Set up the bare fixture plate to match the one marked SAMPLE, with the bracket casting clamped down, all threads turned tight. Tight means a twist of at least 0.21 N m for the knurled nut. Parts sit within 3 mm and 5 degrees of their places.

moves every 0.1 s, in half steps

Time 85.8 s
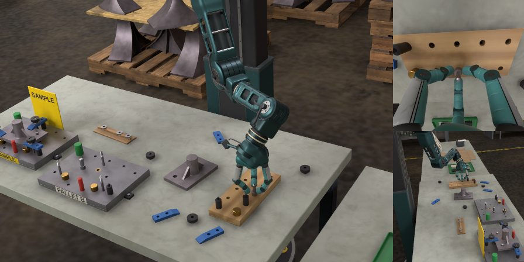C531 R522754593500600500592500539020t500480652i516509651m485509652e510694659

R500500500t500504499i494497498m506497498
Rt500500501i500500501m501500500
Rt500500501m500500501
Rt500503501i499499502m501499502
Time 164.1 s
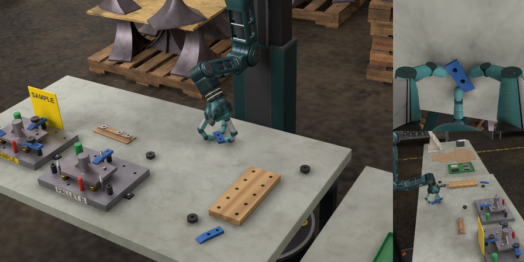C531 R501767681500600500432500573044t500469636i526515636m474515636e530717746

hold
Rt500501500i498499500m502499500
Rt500507500i493496500m507496500
Rt500510500i491495500m510494500
Rt500502500i499499500m501499500
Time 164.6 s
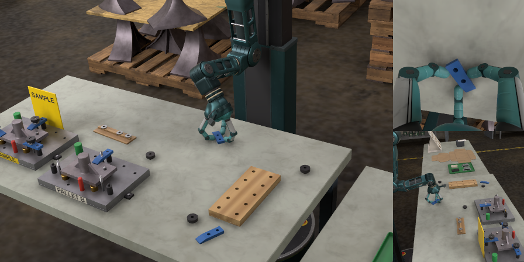C531 R501767681500600500432500573034t500475636i522513636m478512636e530717746

Rt500502499i497498498m503499498
Rt500503497i493496495m505497495
Rt500505497i492495495m506496495
Rt500506498i491495496m508496497
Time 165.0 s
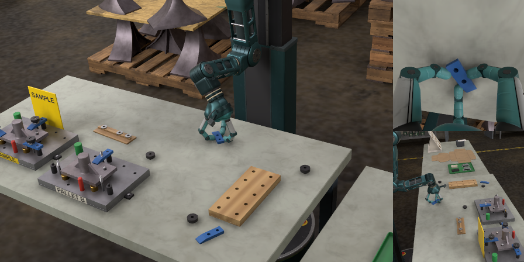C531 R501768681499600500432500573031t500476634i522513635m480511634e530717746

R502498500m507496497
R502484500
R500470500
R500464500i490494495m505497497
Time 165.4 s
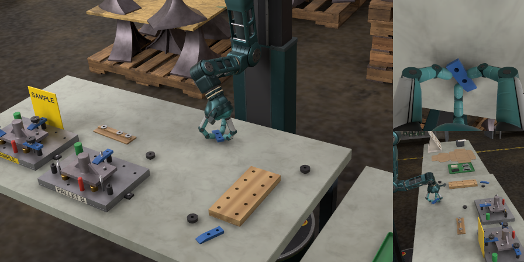C531 R501765681500600500432500573029t500478635i523513636m482510634e530717745

R500472500
R500484500
hold
hold
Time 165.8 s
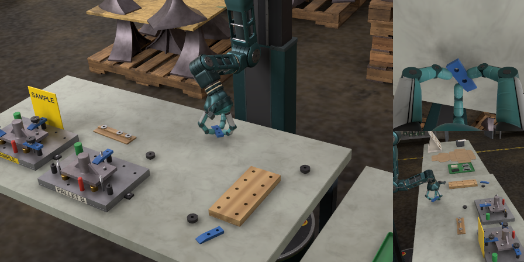C531 R501761681500600500432500573029t500478635i523513636m482510634e529717745

hold
B503500500
B514500500
B528500500
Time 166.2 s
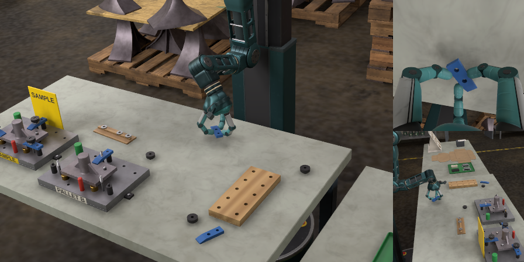C531 R499761680499600499432500573029t500478635i523513636m482510634e528717743

B543500500
B554500500
B561500500
B563500500
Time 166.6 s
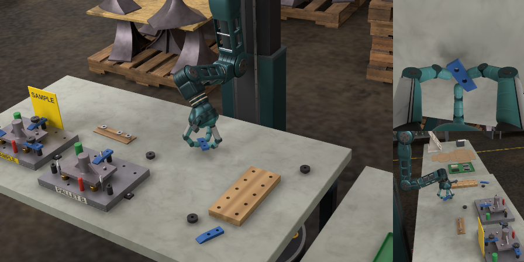C531 R486761660500600500432500573029t500478635i523513636m482510634e517717727

B561500500
Rm504498498 B555500500
B545500500
B532500500
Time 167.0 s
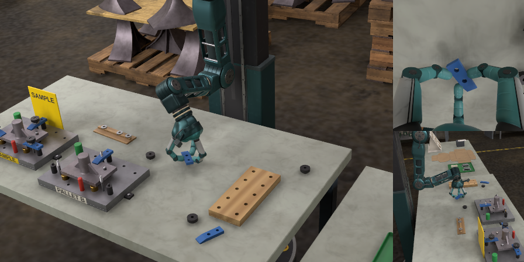C531 R474761642500600500432500573029t500478635i523513636m482510634e504717708

B516500500
hold
Ri489493494m504499498
hold
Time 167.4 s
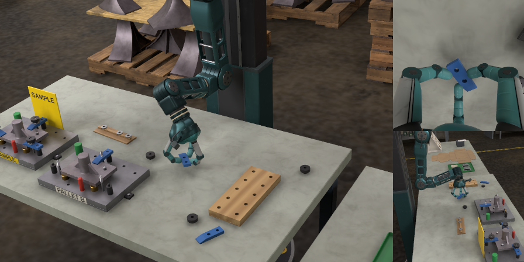C531 R473761641500600500432500573029t500478635i523513636m482510634e501717704

hold
hold
hold
hold
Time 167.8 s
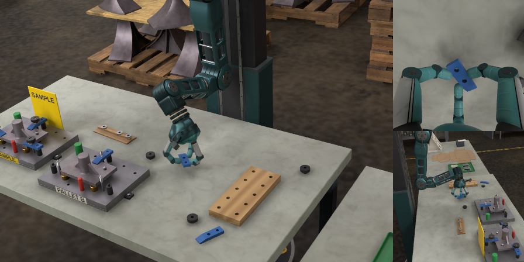C531 R473761641500600500432500573029t500478635i523513636m482510634e502717705

hold
hold
hold
R500480498
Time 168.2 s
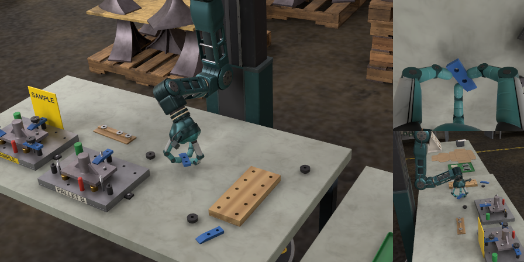C531 R473761641500600500432500573029t500478635i523513636m482510634e502717704

R498458498500496500500
R494446493496480501500
R487448480491464504500i490493494m504499498
R473454453479460509500i490493494m504499498
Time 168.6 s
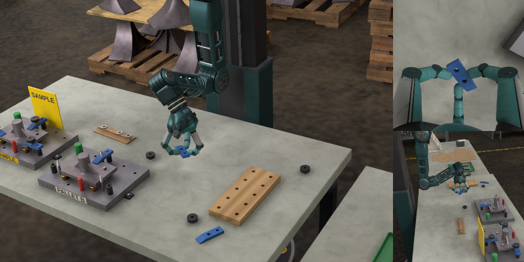C531 R471751638498600495421501561029t500478635i523513636m482510634e498718700

R457462428468462513500i490493494m504499498
R444466416461462517500i490493494m504499498
R436468416460462523500i490493494m504499498
R427468424464462533500i490493493m504499498
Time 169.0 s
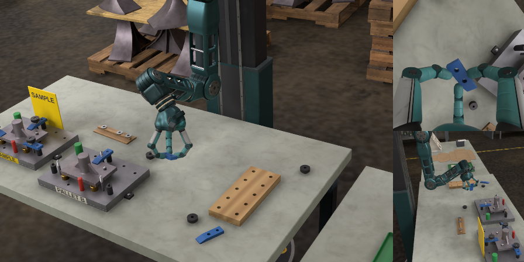C531 R459744621489594467407502537029t500478635i523513636m482510634e490718691

R419470432469464542500i490493493m504499498
R408474445477464550500i490493494m504499498
R400480457484464557500i490493494m504499498
R395482472492462565500i490493494m504499498
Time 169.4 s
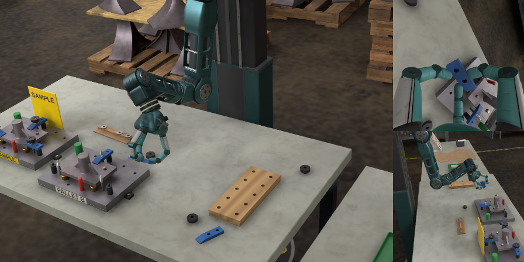C531 R439738610468580449405471513029t500478635i523513636m482510634e483717684

R393484487502462573500i490493494m504500498
R394486503515458577500i490493494m504500498
R397488517525456576500i490493494m504500498
R406490529537454572500i490493494m504500498
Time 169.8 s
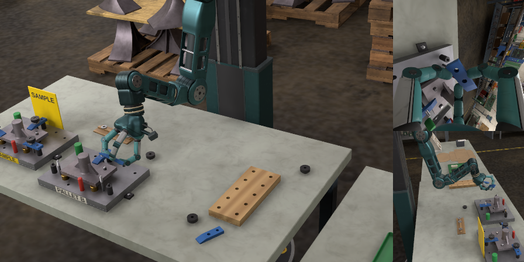C531 R417735611447564444433428481029t500478635i523513636m482510634e479716680

R417492539548456565500i490493494m504500498
R427494549556456557500i490493494m504500498
R435494558562454549500i490493494m504500498
R443496566570454539500i490493494m504500498
